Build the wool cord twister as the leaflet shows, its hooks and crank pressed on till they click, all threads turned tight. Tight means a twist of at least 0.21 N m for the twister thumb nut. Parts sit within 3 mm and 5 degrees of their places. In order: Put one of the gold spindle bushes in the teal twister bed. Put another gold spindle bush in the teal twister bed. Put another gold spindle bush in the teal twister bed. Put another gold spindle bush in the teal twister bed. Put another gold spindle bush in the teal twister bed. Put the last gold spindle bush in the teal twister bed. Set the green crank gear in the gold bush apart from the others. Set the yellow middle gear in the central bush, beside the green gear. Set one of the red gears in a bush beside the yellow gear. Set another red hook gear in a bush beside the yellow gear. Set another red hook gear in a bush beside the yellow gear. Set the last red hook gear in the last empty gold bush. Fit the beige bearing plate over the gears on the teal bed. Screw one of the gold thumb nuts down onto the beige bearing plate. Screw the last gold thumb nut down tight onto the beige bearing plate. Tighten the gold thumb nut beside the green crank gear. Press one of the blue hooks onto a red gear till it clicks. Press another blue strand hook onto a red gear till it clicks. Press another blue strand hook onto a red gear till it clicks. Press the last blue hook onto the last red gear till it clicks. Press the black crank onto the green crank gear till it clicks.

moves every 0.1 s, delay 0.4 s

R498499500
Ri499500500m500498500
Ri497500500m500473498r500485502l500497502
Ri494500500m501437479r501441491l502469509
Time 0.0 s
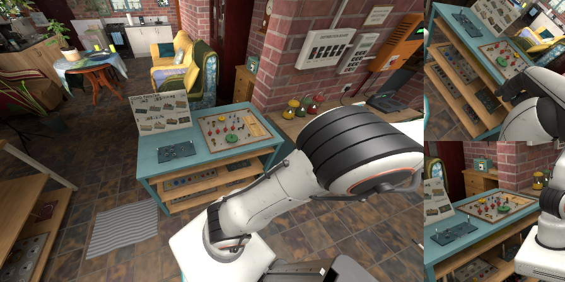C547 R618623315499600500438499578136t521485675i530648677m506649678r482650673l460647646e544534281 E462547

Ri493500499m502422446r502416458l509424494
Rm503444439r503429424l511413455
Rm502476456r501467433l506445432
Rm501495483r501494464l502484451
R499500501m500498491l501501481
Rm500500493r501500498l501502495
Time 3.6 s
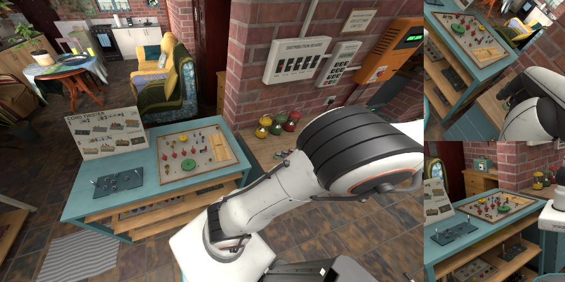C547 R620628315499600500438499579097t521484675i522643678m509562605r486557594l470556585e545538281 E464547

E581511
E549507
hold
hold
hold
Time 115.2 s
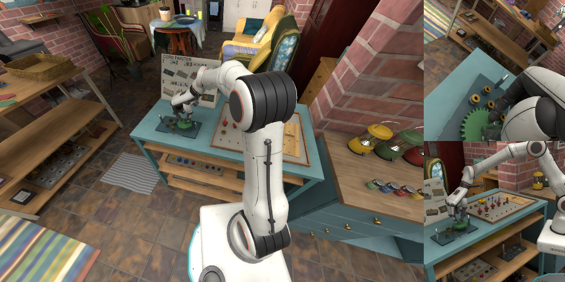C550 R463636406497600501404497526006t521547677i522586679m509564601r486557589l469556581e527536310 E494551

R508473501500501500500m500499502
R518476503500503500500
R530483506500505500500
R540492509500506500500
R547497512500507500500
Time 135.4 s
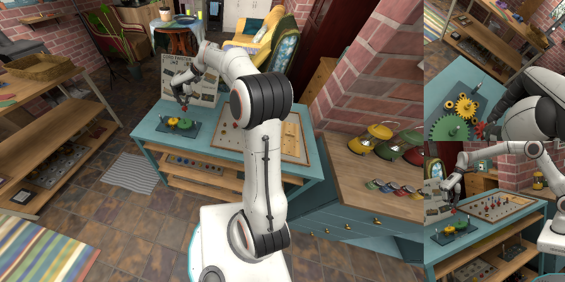C550 R459616418496600501403496524000t521554677i523579678m509563592r486560581l469558574e526540316 E494551

R481527502501495502500
R492526501
R499522501
R502511500
hold
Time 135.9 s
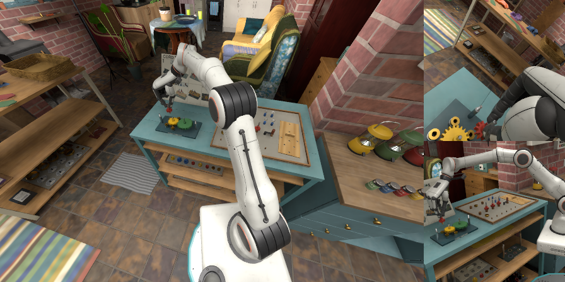C550 R439623419496600500401496510000t521554677i523579678m509563592r486560581l469558574e516551326 E494551

hold
hold
hold
hold
hold
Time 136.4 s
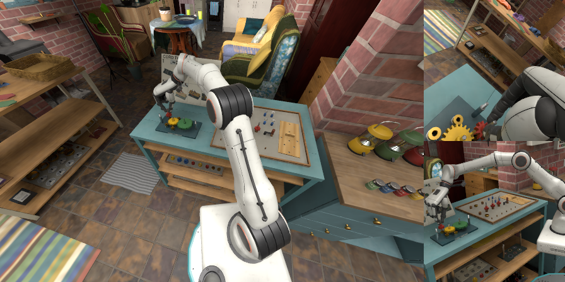C550 R439630420495600501401495510000t521554677i523579678m509563592r486560581l469558574e516552327 E494551

R502498499
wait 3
R501499499
R501501500500502499500t502507498
R500502500500503499500
R500501499500504500500
R500500499
R501501499
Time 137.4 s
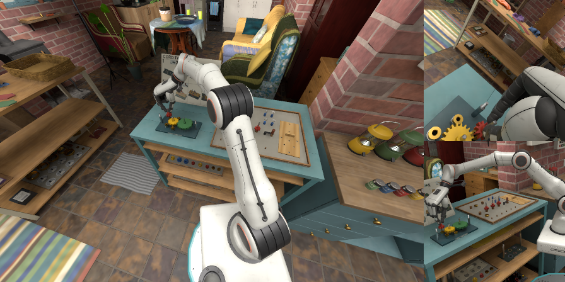C550 R439630420495600501401495511000t521554677i523579678m509563592r486560581l469558574e516552327 E494551

R501502499
R501502499
R501501499
R501502499
R501503499
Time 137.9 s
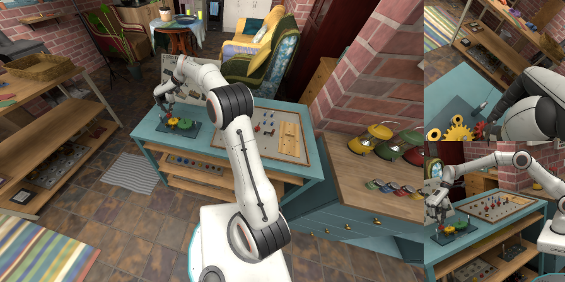C550 R438632420495600501401495515000t522555677i523579678m509563592r486560581l469558574e516551326 E494551

R501504499
R501504499
R501503499
R501503499
R501503500
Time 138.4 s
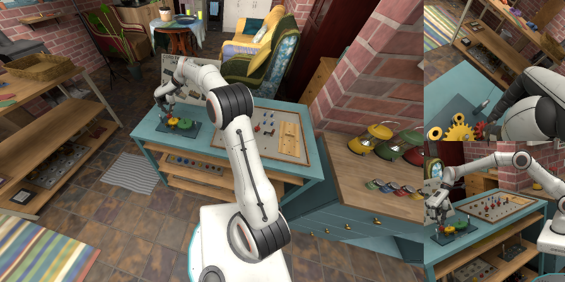C550 R438634420496600501401495515000t522555677i523579678m509563592r486560581l469558574e516551327 E494551

R501503500
hold
hold
Rt500504499i500497499
Rt499500500i500500501
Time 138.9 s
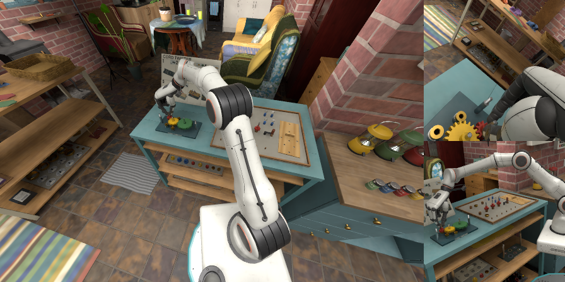C550 R438636420495600501401495515000t522555677i523579678m509563592r486560581l469558574e515552327 E494551

Rt500499500i500501500
Rt500498500i500501500
Rt501498500i500502499
Rt501497500i500503500
Rt500496500i499505500
Ri499503500m500500503r500499503l500499502
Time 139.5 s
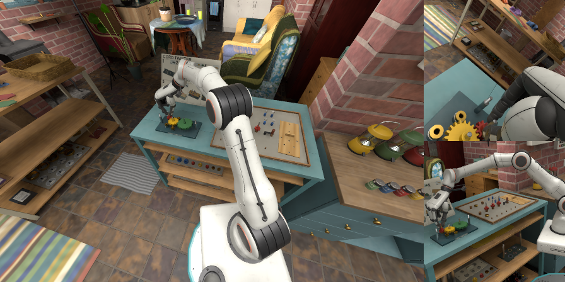C550 R438636420495600501401495515000t522553677i523580679m509563592r486560581l469558574e515552327 E494551

Rm500499507r500498506l500498505
Rm500499506r500499505
R501498499l501497505
R501496499m499500503r500500503l501498504
R501493499t499494500i499505500m499500503l501499504
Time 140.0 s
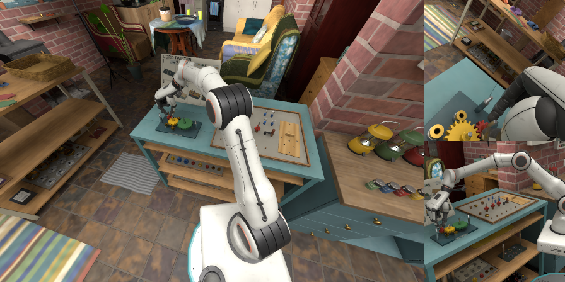C550 R438636420495600501401495515004t522549677i522585678m509562595r486559584l469557576e515552327 E494551

R501489499t499489500i499511500m500500503r500500503
R502483499500501500500t499487500i499512500m500500503r500500503l500500502
R503475499t500491500m500500503r500500503l500501502
R509472498500502500500i500504500m500500503
R519475496500503500500m500500503r500499502
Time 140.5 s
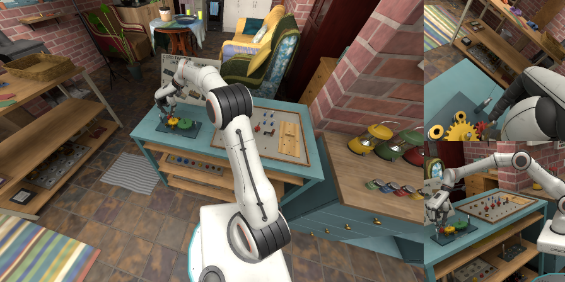C550 R438634420495600501401495515011t521543677i522589678m509562601r486558590l470555583e516552327 E494551

R531483495500505500500
R542491494500507500500
R549497493499508500500
R552499492499508500500
R553500492500509499500
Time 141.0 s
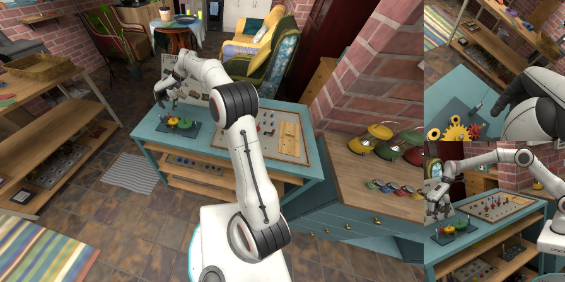C550 R446622419495600501402495520024t521535677i522598678m509562606r486557593l470556585e520545321 E494551

R551499492500509499500
R552499492499510499500
R552500493499510499500
R552500492499510499500
R552499492500510499500
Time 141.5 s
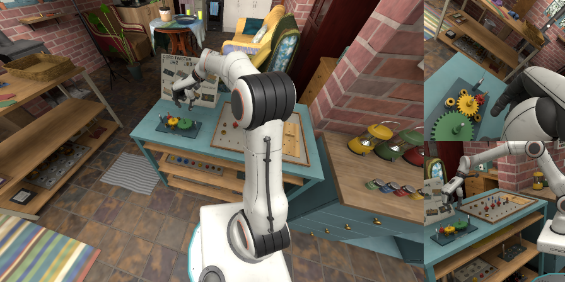C550 R474621415495600502407494536024t521535677i522598678m509562606r486557594l470556585e532535308 E494551

R553499492500510499500
R552499493499509499500
R551500493499509499500
R552500493499509498500
R552500493499509498500
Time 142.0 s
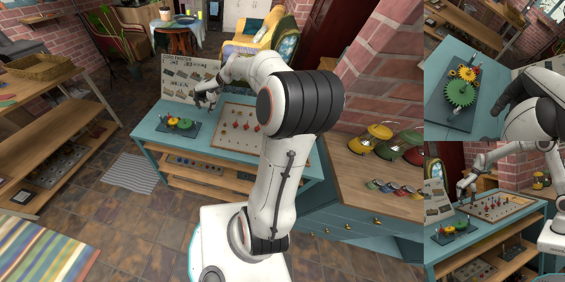C550 R499621412495600503415494552024t521535677i522598678m509562606r486557594l470556585e539529297 E494551

R551500493500508499500
R544502494500506499500
R533507495499505499500
R521514497499503499500
R510519499
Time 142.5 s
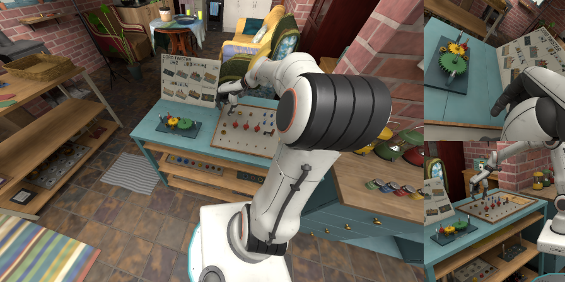C550 R527622409495600503426494567024t521535677i522598678m509562606r486557594l470556585e544527290 E494551

R503515499
R500507499
hold
hold
hold
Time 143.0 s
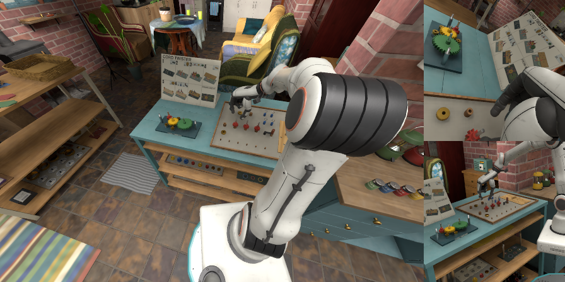C550 R540629407496600503430495571024t521535677i522598678m509562606r486557594l470556585e546528292 E494551

hold
hold
R499500499
hold
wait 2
R501508499t501507500i500495500
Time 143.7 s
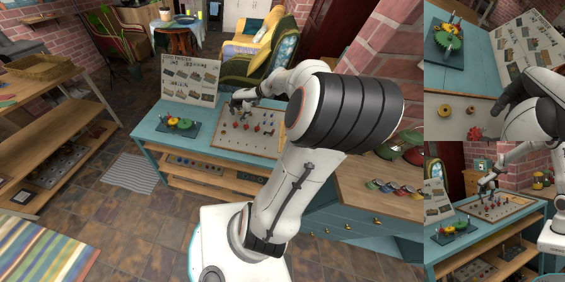C550 R540629407496600503430495571024t521535677i522598678m509562606r486557594l470556585e546528292 E494551

R502517499t500513500i500489500
R501520499i500488500
R500516499t500503499i500497499m500500499
R500508499t501506498i501494498m500500496r500501496l501500497
R500502499t500500499i500499500m499500500r499500500l501500500
Rt500504500i500495500m500500499r500500499l500500499
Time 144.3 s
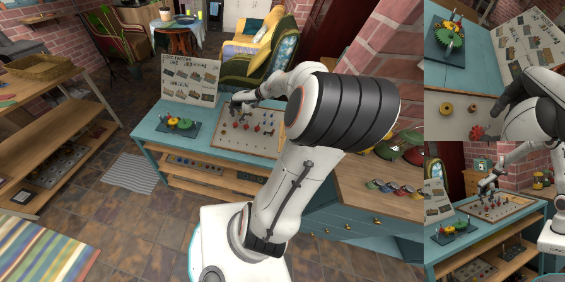C550 R540634407496600503430495571012t521543677i522591678m509562606r486557594l470556585e547529294 E494551

Rt499498501i499503501m500500502r500500502l500500502
Rt500502501i500497501
Rt500503501i500497501
Rt500504500
Rt500505500i501493500
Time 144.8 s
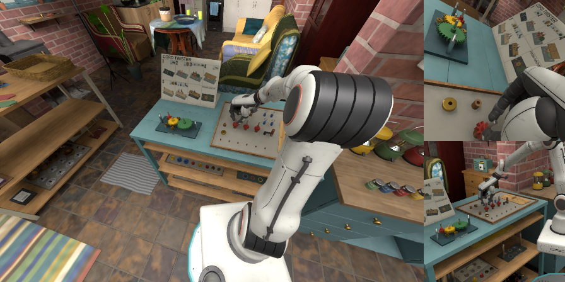C550 R540638407496600503430495571003t521548676i522584678m509562604r486557592l470556584e547529295 E494551

Rt500505500i501494500
Rt500505500i501493500
Rt500502499i501496498
Rt500505498i501492497m500500497r500500498l500500498
Rt500506497m500499495r500500496l501500496
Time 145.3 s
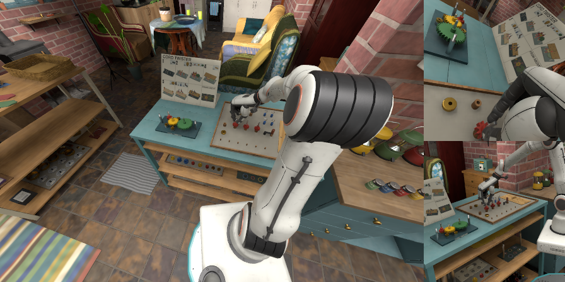C550 R540638407496600503430495571000t521553677i523579679m509562605r486558593l470556585e547529295 E494551

Rt501508498i501492498r500500496
Rm500500495r500500496l501501496
Rm500500495r500500496l501501496
hold
Rm500500496r500501496l500501497
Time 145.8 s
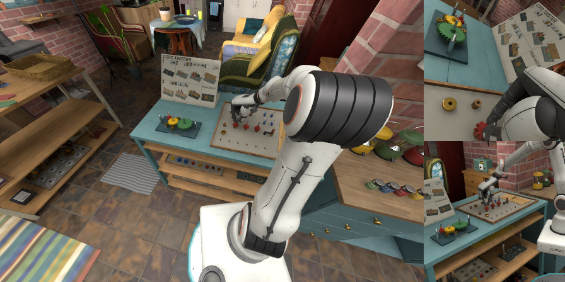C550 R540638407496600503430495571000t521553676i523578679m509561601r486557590l470556581e547529295 E494551

R500498500
R500489499m500501497r499501497l500501497
R500479499
R497468500m500502498r499502498l500501498
R492463500
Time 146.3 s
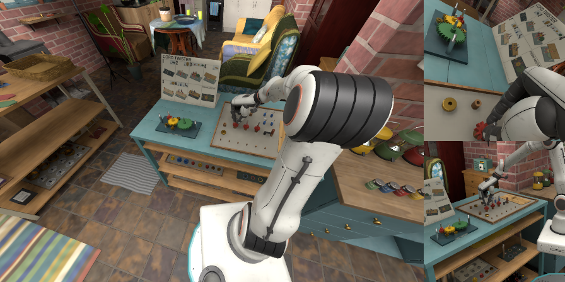C550 R540637407496600503430495571000t521553677i523577679m509561594r486558584l470558576e547529295 E494551

R482468501
R472477504500499500500
R461488506
R454495507500499500500
R451498507500498500500
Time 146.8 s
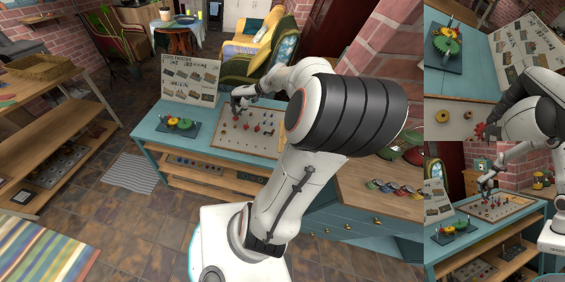C550 R536622407496600504430495571000t521553677i523577679m509563592r486560582l469559574e545527289 E494551

R451499507
R451499507501499501500
R451499507501499502500
R451499508501498501500
R451500507501498501500
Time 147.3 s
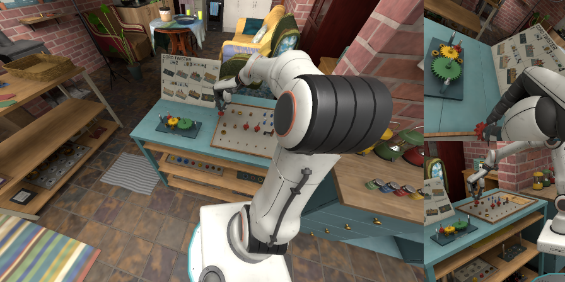C550 R512619412497600503428496569000t521553677i523577679m509564592r486560582l469559574e540528291 E494551

R450499507
R451499507501499502500
R451499508
R452499507501499501500
R452499507501498501500
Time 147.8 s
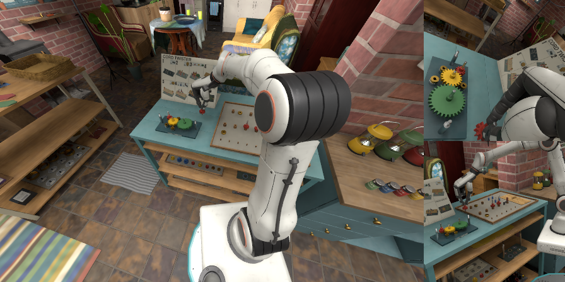C550 R484619416497600502426496567000t521553677i523577679m509564592r486560582l469559574e534530298 E494551

R456502507
R466511505
R477520503
R490522501
R498520500
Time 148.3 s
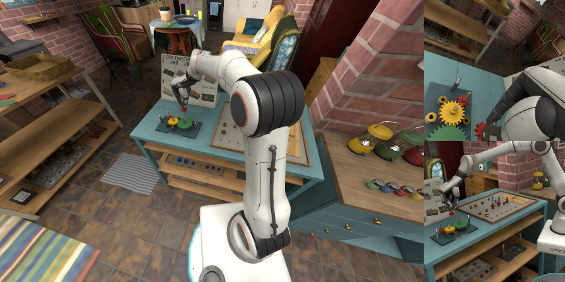C550 R458619420497600502424496565000t521553677i523577679m509564592r486560582l469559574e526535307 E494551

R501512499
R502503500501499501500
hold
hold
R501499499
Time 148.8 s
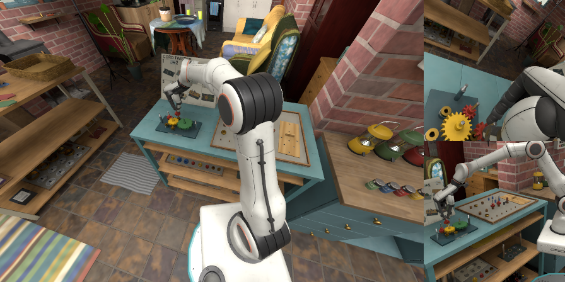C550 R451629421496600503424495565000t521553677i523577679m509564592r486560582l469559574e522538311 E494551

hold
hold
R502499499
Rt502508498i501493498
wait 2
R501499499500501500500
R500500499500502499500
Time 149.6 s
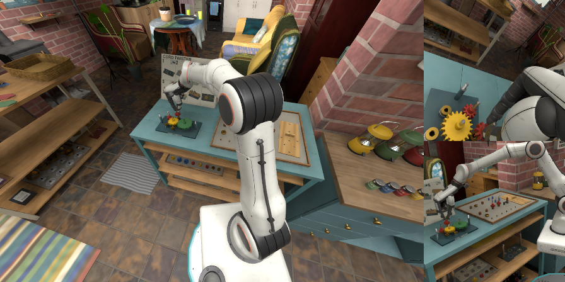C550 R452629421496600503424495565000t521553677i523577679m509564592r486560582l469559574e522538311 E494551

R499502498500502499500
R498502498500502499500
R499502499
R500501499
R501501499
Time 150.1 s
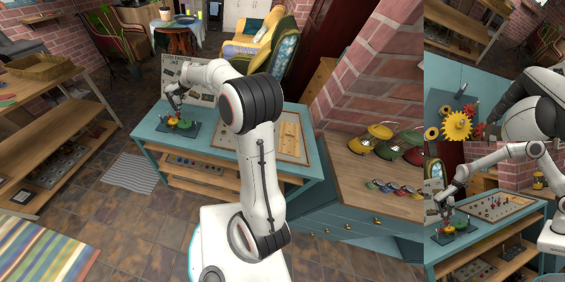C550 R451630421496600503425495566000t522554677i523578679m509564592r486560582l469559574e522537310 E494551

R501501499
R502502499
R502503499
R501503499
R501503500
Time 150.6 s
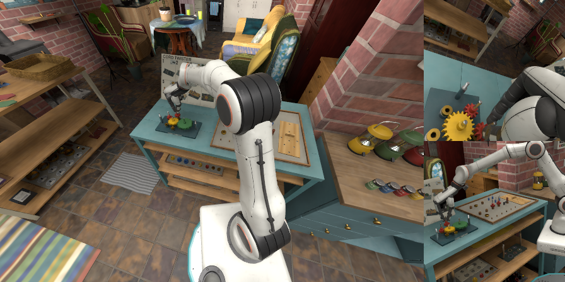C550 R451631421497600503426496567000t522554677i523578679m509564592r486560582l469559574e522538311 E494551

R501503499
R501504499
R501504499
R501504499
R501502499
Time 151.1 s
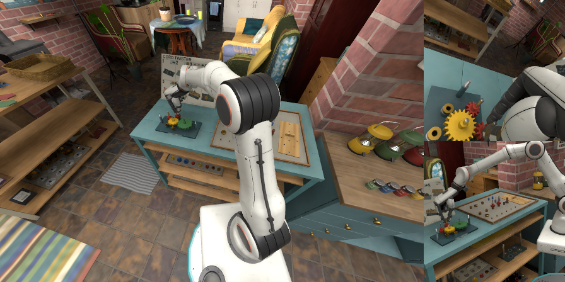C550 R451634421497600503426496567000t522554677i523578679m509564592r486560582l469559574e521538311 E494551

hold
hold
Rt501503499i501496499
Rt501500500i500500501
Rt500499500i500501500
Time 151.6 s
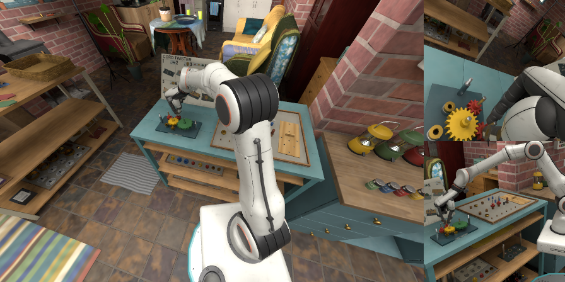C550 R451636421497600503426496567000t522554677i523578679m509564592r486560582l469559574e521538312 E494551

Rt500499500i500502500
R501500499t500498500i500502500
Rt500497500i499503500
Rt500494499i499507499m500498504r500498503l500499502
Ri499506499m500499507r501496505
Rt500498500i500504499m500501506r500498509l501496505
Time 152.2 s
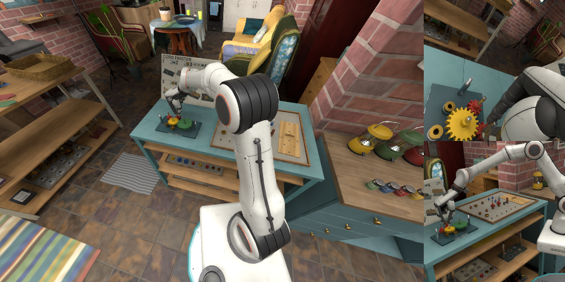C550 R451636421497600503426496567000t522552677i523580679m509564592r486560582l469559574e521538312 E494551

Rm499501505l502497505
R501498500r500501505l501498505
R501496500m500500503r500500503
R501494499t500495500i499506500m500500503r500500502l500500503
R501489499t500489500i499511500m500500503
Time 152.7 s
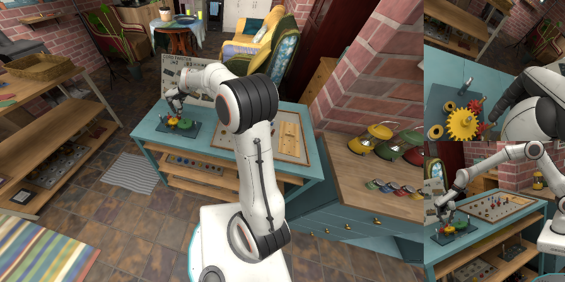C550 R451636421497600503426496567007t522546677i522586678m509563599r486557589l469556578e521538312 E494551

R502482499t499489500i499511500r500500501l501500502
R503474498m500499502l500501502
R510471497500501500500
R520475496t500499500
R533484494500501500500
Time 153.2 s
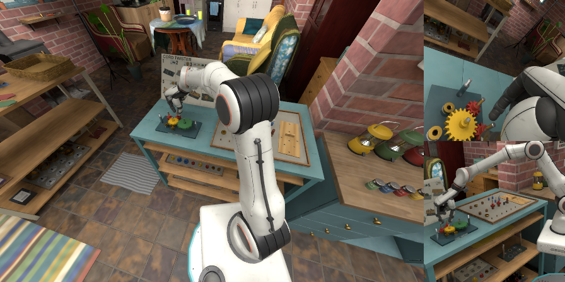C550 R451632421497600503426496567020t522538677i522595678m509563604r486557593l470555583e522538311 E494551

R545493492500502500500
R551498490499502500500
R553500490499502500500
R553500490499502499500
R553500490499502499500
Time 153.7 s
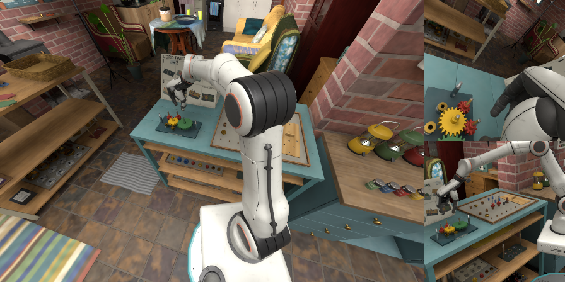C550 R462621419497600504427495568023t521535677i522597678m509562605r486557594l469556585e528533303 E494551

R553500490499502499500
R554500490499503499500
R553500490499503499500
R554500489499502499500
R553500490499502499500
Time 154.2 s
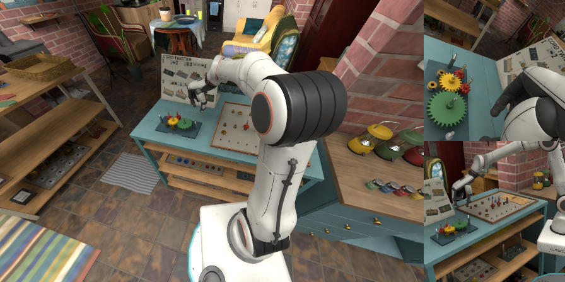C550 R490621414497600504430495571023t521535677i522597678m509562605r486557594l469556585e537528293 E494551

R553500490499502500500
R553500490499502499500
R553500490499503499500
R553500490
R552500491499502499500
